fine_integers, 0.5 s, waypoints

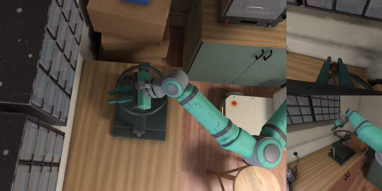R 865 190 1203, 81 8 -58, 9 -100 0, 22. Camera 731 449 2166, 1 -28 -96, -100 -8 1
86548,18956,120345,-27476,-1285,-14226,2161

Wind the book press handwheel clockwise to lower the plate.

86557,18964,120332,-27475,-1287,-14225,3969
